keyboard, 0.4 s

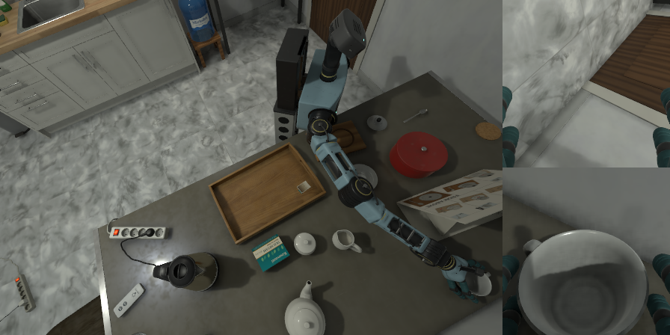R 665 985 -32, 75 50 -44, -51 0 -86, 104, tips 19 -60 131, 19 60 131, -19 60 131, -19 -60 131. L 443 1315 1272, 17 63 76, -4 -76 64, 112, tips 19 66 131, 19 -66 131, -19 -66 131, -19 66 131. Base. Camera 1781, -11 90 42, 99 13 0

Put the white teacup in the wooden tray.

R> x9 thumb 0 5 0 index 0 -5 -1 middle 0 -5 0 ring 0 4 0
